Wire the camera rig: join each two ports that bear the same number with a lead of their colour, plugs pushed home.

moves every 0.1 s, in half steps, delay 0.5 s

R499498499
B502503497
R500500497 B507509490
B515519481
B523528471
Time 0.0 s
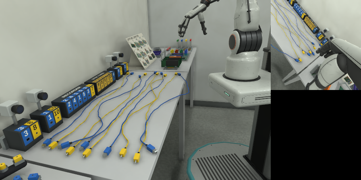C521 R598538599499600500400499492136t521485675i530648677m506649678r482650673l460647646e628453507

B529535463
B534541456
B538546450
B540549448
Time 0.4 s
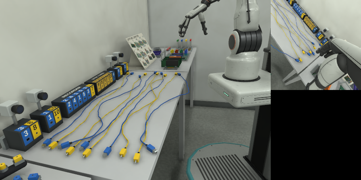C521 R599538598499600500400499494136t521485675i530648677m506649678r482650673l460647646e628453506

B542550446
B542550446
B540547449
B536543453
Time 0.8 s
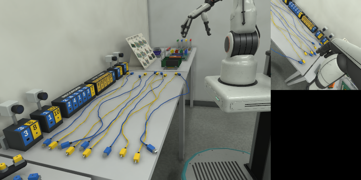C521 R599538585499600500400499506136t521484675i530648677m506649678r482650673l460647646e618453492

B530537460
B524530468
B518522476
B511513485
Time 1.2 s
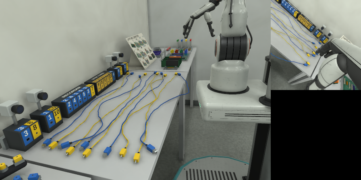C521 R598538569499600500402499522136t521484675i530648677m506649678r482650673l460647646e603453474

hold
hold
hold
hold
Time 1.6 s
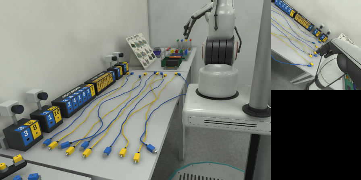C521 R596538557499600500406499533136t521484675i530648677m506649678r482650673l460647646e588453461

hold
R499500499
R499508499e500510500
R499522499e500522500
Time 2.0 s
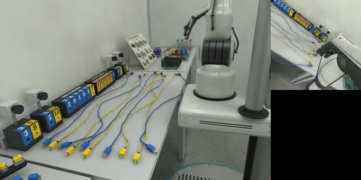C521 R596538556499600500406499534136t521484675i530648677m506649678r482650673l460647646e585453459

R499534499e500534500
R499544499e500540500
R499550499e501542501
R499546499e500542500
R499540499e500542500
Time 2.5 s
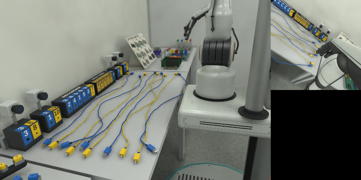C521 R596539556499600500406499534136t521484675i530648677m506649678r482650673l460647646e585454459

R499540499e500542500
R499542499e500542500
R499540499e500542500
R499538499e499542499
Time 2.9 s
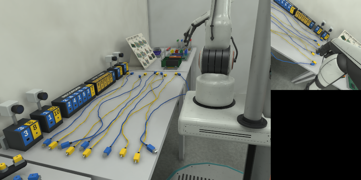C521 R596550556499600500406499534136t521484675i530648677m506649678r482650673l460647646e585462460

R499536499e499542499
R499540499e500542500
R499542499e500542500
R499538499e500540500
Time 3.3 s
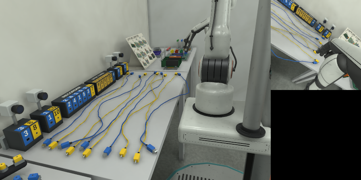C521 R596559556499600500406499534136t521484675i530648677m506649678r482650673l460647646e585471460

R499528499e500540497
R499514499e500528497
hold
hold
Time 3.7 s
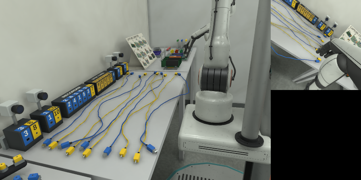C521 R596568556499600500406499534136t521484675i530648677m506649678r482650673l460647646e585481459

hold
hold
hold
Rm500498500
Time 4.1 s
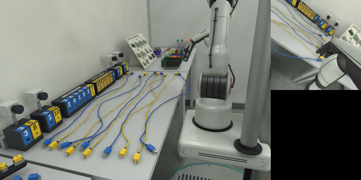C521 R596573556499600500406499534136t521484675i530648677m506649678r482650673l460647646e585488459

Ri497500500m500479499r500489502l500498501
Ri494500500m500443482r500447494l502472509
Ri493500499m502424449r502413457l508428497
Ri495500499m503441434r504428428l510414458
Rm503474451r502467438l506445433
Rr501494470l502484451
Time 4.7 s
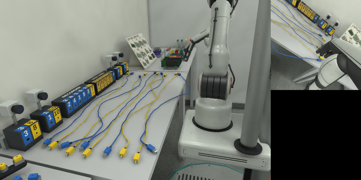C521 R596573556499600500406499534136t521485675i530649677m506647678r482649673l460647646e585488459

Rm500499494r501499494l500501477
Rm500500498r501500497
Rr500500497l501501496
Rr500500497l501501498
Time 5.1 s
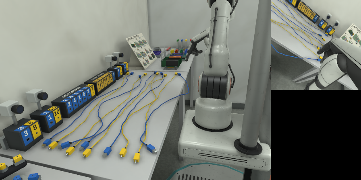C521 R596573556499600500406499534100t521484675i522648676m508564618r485558615l469559624e585488459

Rr500500497
hold
Rr500501498
Rr500501498
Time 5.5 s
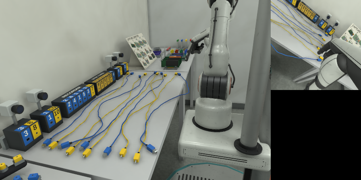C521 R596573556499600500406499534099t521484675i522648676m509562606r486556599l469555586e585488459

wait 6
R477500498500504500500t500503501i500490502
R453500498499510501500t500508501i500484502
R425498497497516503500t500511501i500483501
R408496495497520503500t500512500i500487500
R398496494497520503500t500512500i500487500
R391498493497522503500t500513500i500486500
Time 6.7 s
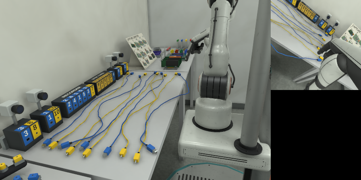C521 R596573556499600500406499534099t521484675i522648676m509562606r486557594l470556585e585488459

R390498490497524503500t500513500i500487496
R390496488497524506500t500512500i500488489
R392496486497522506500t500511500i501488480
R391498483497524506500t500510497i502489484
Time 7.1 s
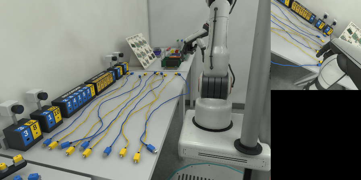C521 R582573555498600498410499544077t522496677i522628678m509562606r486557594l470556585e581487453

R393498479500524506500t500510490i502490491
R392498476500524506500t501511482i501490498
R394498472499524507500t501509482i501489500
R395498467499524507500t501510488i500495500
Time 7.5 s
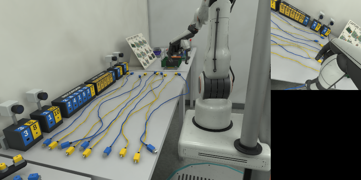C521 R559573553496600494419500559052t522512677i522610673m509562606r486557594l470556585e577486443

R397496462497524506500t501510496i500496500
R400496459497522506500t501509499
R404498454499522507500i500498500
R411498450499522507500t500503499
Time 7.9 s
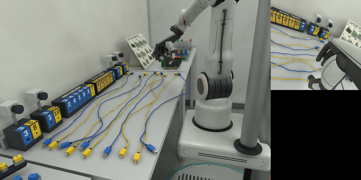C521 R536573549492599493431500572030t523527666i524595657m509562606r486557594l470556585e577487434

R419498443499520507500t500503500
R423500439499520507500t500503500
R429500436499518507500t501500500i500498499
R431504430497518506500t501504498i501494497m500500497r500500497l500500498
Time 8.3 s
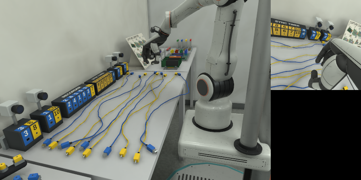C521 R514573541488599491445500583014t524540655i525589657m509562606r486557594l470556585e581487430

R435508426497520506500t500500499i500498499m500501500r500500499l500499500
R438510420499522507500t500504499i500497499m500500498r500500498l500500499
R437512414498522509500t500500501i500503501m500500502r500500501l500500501
R440516411496520507500t500500501
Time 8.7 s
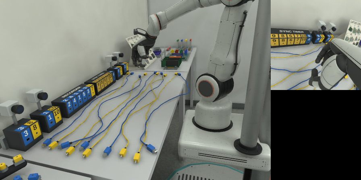C521 R496573530483598493458499591010t524544655i525588657m509562606r486557594l470556585e587488428

R441520410497520506500
R444522410497520506500
R447524407496520507500
R450526406495520506500
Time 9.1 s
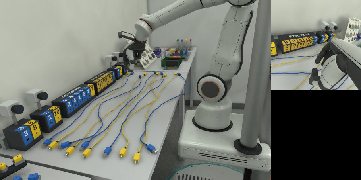C521 R481575514478598496473498596007t525546654i525585656m509562604r486557593l470555584e592488431

R452526406496520504500
R454526408496520504500
R455528406496520504500
R457530405496520504500
